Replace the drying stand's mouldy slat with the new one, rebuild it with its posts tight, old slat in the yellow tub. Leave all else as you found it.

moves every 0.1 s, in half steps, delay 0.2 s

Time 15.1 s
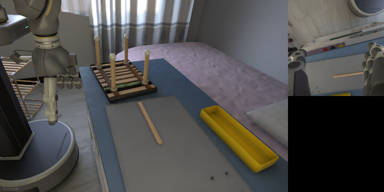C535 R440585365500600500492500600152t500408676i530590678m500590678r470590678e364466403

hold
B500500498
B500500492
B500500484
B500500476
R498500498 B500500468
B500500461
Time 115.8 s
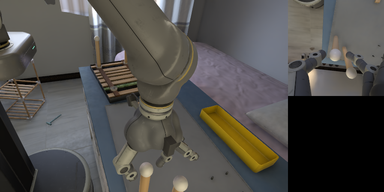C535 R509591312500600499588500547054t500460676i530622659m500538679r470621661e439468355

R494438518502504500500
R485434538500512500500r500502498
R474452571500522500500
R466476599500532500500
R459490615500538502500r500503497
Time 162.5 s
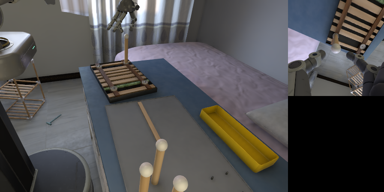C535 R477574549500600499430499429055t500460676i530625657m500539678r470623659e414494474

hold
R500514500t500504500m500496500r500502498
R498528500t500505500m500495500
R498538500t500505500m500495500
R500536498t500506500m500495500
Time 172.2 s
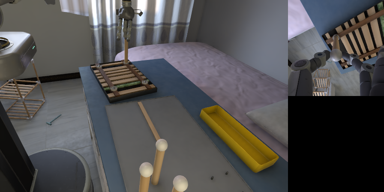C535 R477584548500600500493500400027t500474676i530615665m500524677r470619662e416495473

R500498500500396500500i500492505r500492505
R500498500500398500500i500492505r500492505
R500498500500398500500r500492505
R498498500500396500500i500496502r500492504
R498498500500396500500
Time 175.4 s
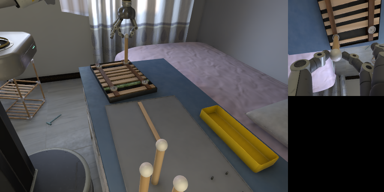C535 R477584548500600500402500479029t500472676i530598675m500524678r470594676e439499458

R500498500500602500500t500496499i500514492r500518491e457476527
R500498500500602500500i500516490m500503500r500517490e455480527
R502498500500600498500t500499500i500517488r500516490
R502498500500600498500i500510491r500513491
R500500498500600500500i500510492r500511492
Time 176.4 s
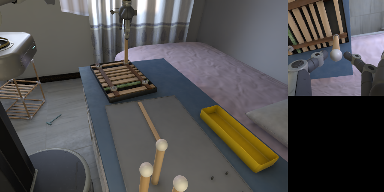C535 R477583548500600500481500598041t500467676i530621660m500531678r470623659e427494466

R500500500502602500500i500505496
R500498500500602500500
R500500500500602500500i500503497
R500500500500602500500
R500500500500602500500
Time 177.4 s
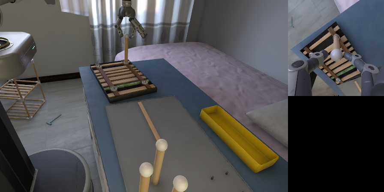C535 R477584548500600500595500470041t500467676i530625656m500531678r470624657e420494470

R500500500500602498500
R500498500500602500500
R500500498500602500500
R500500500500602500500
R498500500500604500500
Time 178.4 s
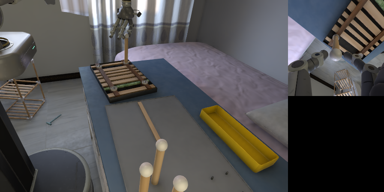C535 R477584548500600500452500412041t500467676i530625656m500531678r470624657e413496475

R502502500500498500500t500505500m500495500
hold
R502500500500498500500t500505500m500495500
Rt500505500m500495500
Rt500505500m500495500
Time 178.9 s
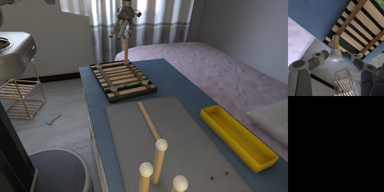C535 R477584548500600500451500413036t500469676i530625656m500529678r470624657e413496475

R500500500500494500500t500502499i500499501m500497499
R500500500500456500500t500505498i500495504m500491497r500497503
R500500500500416500500t500510496i500493506m500484494r500493506
R500500500500400500500t500511497i500493506m500482494r500493506
R500498500500398500500t500511497i500492506r500492506
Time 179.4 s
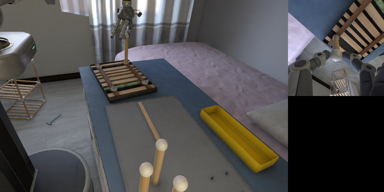C535 R477584548500600500465500406029t500473676i530624658m500525678r470624658e414496475

R500498500500396500500i500492506r500492506
R500498500500396500500i500492506r500492506
R500498500500398500500i500492505r500492505
R500498500500398502500i500492505r500492505
R500498500500396502500i500492505r500492505
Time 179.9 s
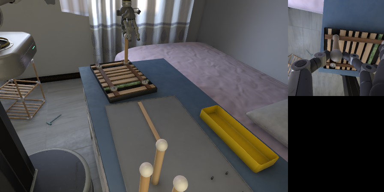C535 R477584548500600500550499414027t500474675i530613666m500524678r470613666e418494472

R500498500500398500500i500492505m500482494r500492504
R500498500500398500500
R500498500500396500500
R500498500500396500500i500499500r500495502
R500498500500398500500
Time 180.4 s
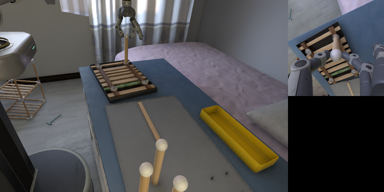C535 R477584548500600500600500504027t500474676i530600675m500524678r470599674e422494470

R500498500500398500500
R500498500500396500500i500498501
R500498500500396500500
R500498500500400500500
R500498500500402500500
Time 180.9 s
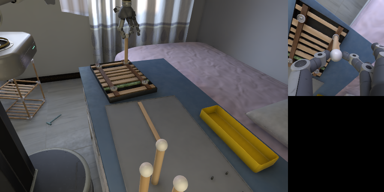C535 R477584548501600500551500586027t500474676i530598675m500524678r470595676e425493467

R498498500498402500500
R498498500498402500500
R500498500500400502500
R500498500500400502500
R500498500500402500500
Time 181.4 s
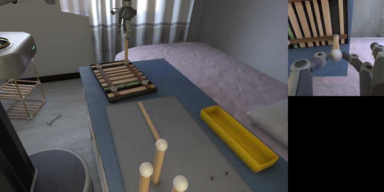C535 R477584548501600500459501591027t500474676i530597676m500524678r470595676e428494465

R498500498500402500500e518502486
R498500498500400500500e534512479
R500500500500396500500e541522475
R500498500500414500500e534522479
R500498500500456500500
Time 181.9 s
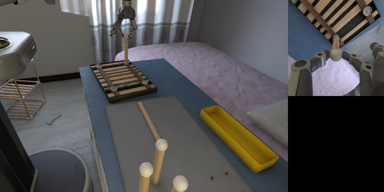C535 R477583548500600500404500528027t500474676i530597676m500524678r470595676e434496462

hold
hold
Rt500509497i500499500m500486495
Rt500503499m500495499
Rt500499500i500501500m500501500
R500500500500508500500t500498500i500501500m500502500
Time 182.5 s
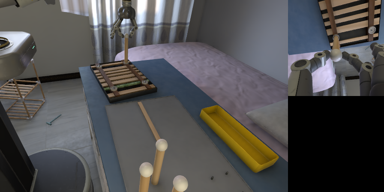C535 R477583548500600500402500479027t500474676i530596676m500524678r470595676e438498459

R500500500500546500500t500497500m500503500e484490508
R498500498500586500500t500496500m500503500e466478521
R498498500500602500500t500495500i500512493m500505500r500514493e455476527
R500498500500602500500i500516490m500503500r500517491e463484523
R502498500500598500500t500498500i500516490r500517490
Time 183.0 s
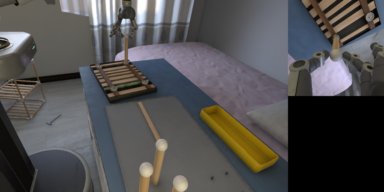C535 R477584548500600500403500523036t500469676i530597676m500528678r470595676e434496461

R502500498500598500500i500516489r500516489
R500500498500598500500i500512491r500513490
R498500498500598500500i500508493r500509493
R498500500500598500500
R500500500500598500500i500505496r500504496
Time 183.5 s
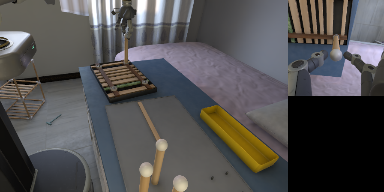C535 R477583548500600500454500589041t500467676i530621660m500531678r470621661e428494465

R500500500500598500500i500505496r500503497
R500500500500600500500r500503497
R500498498500602500500r500504496
R500500498500602500500
R500500500500602498500
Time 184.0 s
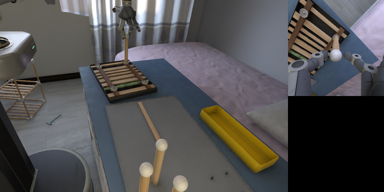C535 R477583549500600500555500584041t500467676i530624658m500531678r470622660e425494467

R500500500500604498500
R500500500500604500500
R500500498500602500500
R500500498500602500500
R500498500502602500500
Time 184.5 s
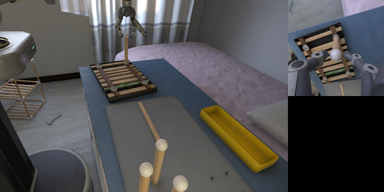C535 R477583548500600500600500499041t500467676i530625657m500531678r470622660e421494470

R500500500500602500500
R500500500500602500500
R500500500500604498500
R500498500500604498500
R500498500500602500500
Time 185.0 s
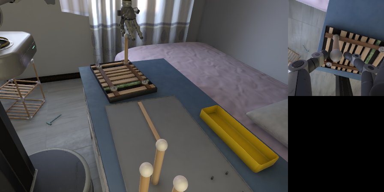C535 R477584548500600500562500422041t500467676i530625657m500531678r470622660e418494472

R500500500500602500500
R500502498500602500500
R500500498500582500500
R500498500500542500500
hold
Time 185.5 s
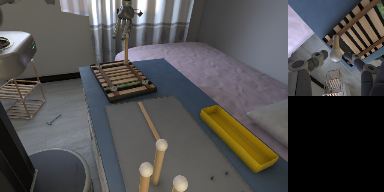C535 R477583548500600500461500408041t500467676i530625657m500531678r470622660e414496475

hold
Rt500504500m500496500r500503497
R500500500500498500500t500506500m500494500
hold
Rt500505500m500494500
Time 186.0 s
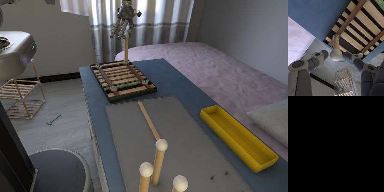C535 R477583548500600500452500413039t500467676i530625657m500530678r470622660e413496475

Rt500505500m500499500
R500500498500494500500t500503499m500496498
R500500498500456500500t500506498i500497503m500489496r500501499
R500500498500416500500t500510496i500493506m500482494r500497503
R500498500500400500500t500511496i500493506m500482494r500493505
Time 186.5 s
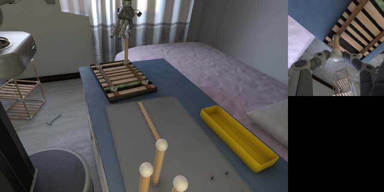C535 R477583548500600500458500409029t500473676i530625657m500525678r470621660e413496475

R500498500500398500500t500512496i500492506m500482494r500492506
R500498500500396500500i500492506r500492506
R500498500500396500500i500492506r500492505
R500498500500396500500i500492505
R500498500500396500500i500492505
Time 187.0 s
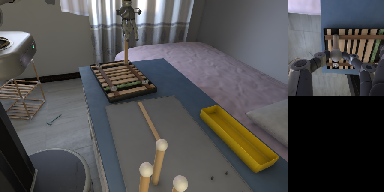C535 R477584548500600499550499413027t500474676i530613666m500524678r470611668e417495473

R500498500500398502500i500494504r500494503
R500498500500398502500i500493504r500493504
R500498500500396500500i500495502r500493504
R500498500500396500500
R500498500500398502500i500497501r500497501
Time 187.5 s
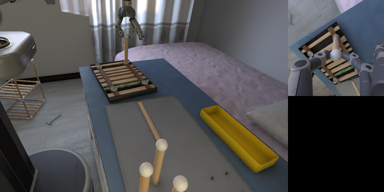C535 R477584548500600499599500485027t500474676i530604673m500524678r470602673e421494470

R500498500500398502500i500495502
R498498500500396500500
R498498500500396500500r500498501
R498498500500398502500
R498498500500400502500
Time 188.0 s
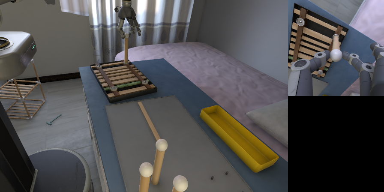C535 R477583548501600500567500575027t500474676i530596675m500524678r470597675e424493468

R498498500500402500500
R498498500500402500500
R498498500500400500500
R498498500500400500500
R498498500498402500500
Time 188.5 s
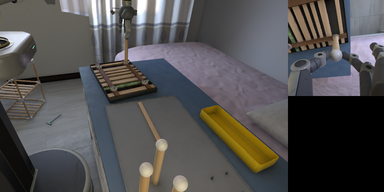C535 R477583548500600500477500597026t500474676i530595676m500524678r470595676e428493465

R498498500498402500500
R498498498500402500500e520506486
R498498498500400500500e535512477
R498498498500396500500e543522475
R500498498500414500500e534522479
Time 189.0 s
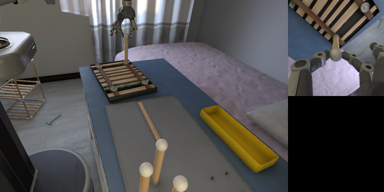C535 R477583548500600500404500528026t500474676i530595676m500523678r470595676e431495463

R500498500500456500500
hold
hold
hold
hold
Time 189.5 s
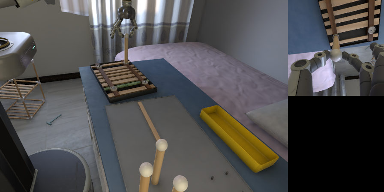C535 R477583549500600500402500479026t500474676i530595676m500523678r470595676e438499459

R500496498
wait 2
Rt500510497m500487496
Rt500504499m500495499
Rt500499500m500501500
R500496498500508500500t500498500m500502500
R500498498500546500500t500497500m500503500e486486508
R498500500500586500500t500496500m500503500e466476519
R498500502500602500500t500496500i500513493m500505500r500513493e455478527
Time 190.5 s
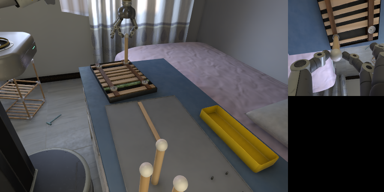C535 R477583548500600500402500480030t500472676i530595676m500525678r470595676e438498459

R500498500500600498500i500517491r500517491
R502498498500598498500i500517490m500502500r500520487e478490514
R502500498500598500500i500515490r500515489
R498500500500598500500i500513490r500512490
R500500500500598500500r500508493
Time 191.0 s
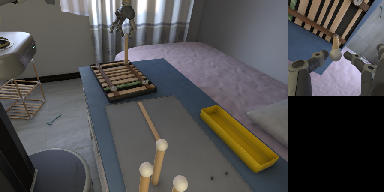C535 R477583548500600500424500566040t500467676i530611668m500531678r470611668e429494464

R500500500500598500500r500505496
R500500498500598500500i500502498
R498500498500600500500
R498498500502600500500i500501499
R500500500502602500500
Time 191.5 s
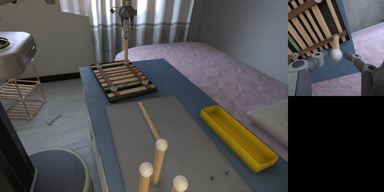C535 R477583548500600500509500600040t500467676i530624658m500531678r470624657e426494467

R500500500500602500500
R500500500500602500500
R500500498500602500500
R500500498500602500500
R500500500500604500500
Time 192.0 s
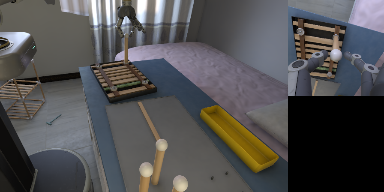C535 R477583549500600500583500556040t500467676i530624657m500531678r470624657e423493469

R500500500500604500500
R500500500500602500500
R500498500500602500500
R500498500500602498500
R500500498500602498500
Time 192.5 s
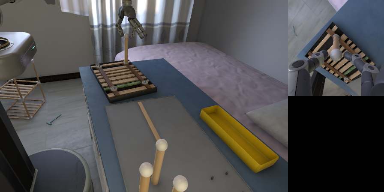C535 R477583548500600500588500452040t500467676i530624657m500531678r470624657e419494471

R500500500500602500500
R502500500500604500500
R500500500500580500500
R498500498500536500500
hold
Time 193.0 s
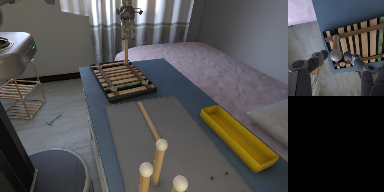C535 R477583548500600500518500402041t500467676i530624657m500531678r470624657e415495474

hold
hold
hold
R500500500t500505500m500495500
Rt500506500m500494500
Rt500506500m500494500
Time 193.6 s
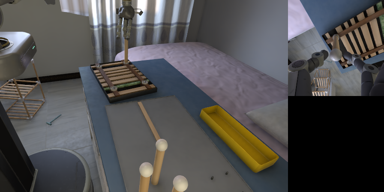C535 R477583548500600500492500400041t500467676i530624657m500531678r470624657e415495474

R500500500500502500500t500506500m500494500
Rt500502499m500498499
R500500500500492500500t500505498i500498502m500492497r500498502
R500500500500454500500t500509497i500493506m500485495r500493506
R500498500500416500500t500512496m500481493r500493506
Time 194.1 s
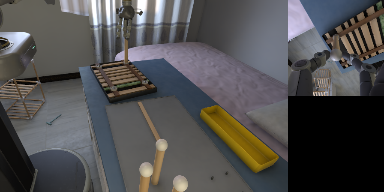C535 R477583548500600500491500400029t500473676i530624657m500526679r470624657e415496474

R500498500500400500500i500492506m500482494r500492506
R500498500500398500500i500492506m500482494r500492506
R500498500500398500500i500492506r500492506
R500498500502398500500i500492505r500492505
R500498500502398500500i500492505r500492505
